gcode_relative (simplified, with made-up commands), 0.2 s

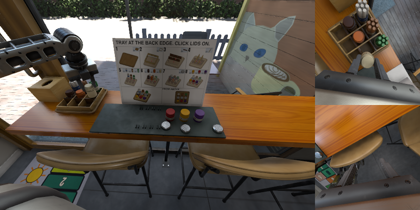R 422 -416 184, 0 0 -100, 0 -100 0, 70. L 457 467 109, 13 22 -97, 85 -52 0, 38. Base. Head 17 43. Camera 119 25 412, 70 22 -68, 29 -96 0

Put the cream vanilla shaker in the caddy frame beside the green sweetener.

T2 G91 G1 X6.7 Y17.0 Z-1.7 A0.0 B0.1 C1.0 S28.1
